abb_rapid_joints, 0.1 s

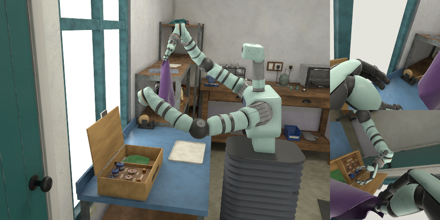R joints 118 36 -34 48 131 -116 -15, 569 -57 571, 47 2 -88, -4 100 0, 0, tips 12 35 105, 19 41 105, 5 38 105. L joints 73 46 -27 65 135 -85 46, 610 125 352, -36 -77 -53, -91 42 0, 39, tips 13 -13 104, 18 -65 105, 3 -65 105. Torso joints 243. Base. Camera 291 1589 758, 16 -95 -28, -98 -17 3
T_ROB_R: MoveAbsJ [117.6,36.1,-34.4,48.2,130.6,-116.2,-14.9], vmax, fine, tool0;
T_ROB_R: g_MoveTo 0.0;
T_ROB_R: Set_thumb [12.4,34.8,104.9];
T_ROB_R: Set_index [18.9,40.9,105.2];
T_ROB_R: Set_middle [5.4,38.1,105.2];
T_ROB_L: MoveAbsJ [73.3,46.0,-26.8,65.1,134.9,-84.8,45.7], vmax, fine, tool0;
T_ROB_L: g_MoveTo 39.2;
T_ROB_L: Set_thumb [12.6,-13.4,104.4];
T_ROB_L: Set_index [17.9,-65.2,105.5];
T_ROB_L: Set_middle [3.4,-65.2,105.2];
Set_torso [242.9];
Set_base [0.0,0.0,0.0];

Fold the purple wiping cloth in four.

T_ROB_R: MoveAbsJ [118.2,36.2,-34.5,48.0,130.9,-116.6,-14.6], vmax, fine, tool0;
T_ROB_R: Set_thumb [15.0,56.0,95.5];
T_ROB_R: Set_index [15.9,27.1,98.7];
T_ROB_R: Set_middle [4.3,31.8,101.6];
T_ROB_L: MoveAbsJ [73.6,46.4,-26.8,65.8,134.9,-84.7,46.2], vmax, fine, tool0;
T_ROB_L: Set_thumb [12.8,-13.7,104.5];
T_ROB_L: Set_index [17.9,-65.3,105.4];
T_ROB_L: Set_middle [3.5,-65.2,105.1];
Set_torso [241.0];
Set_base [0.1,0.1,0.0];
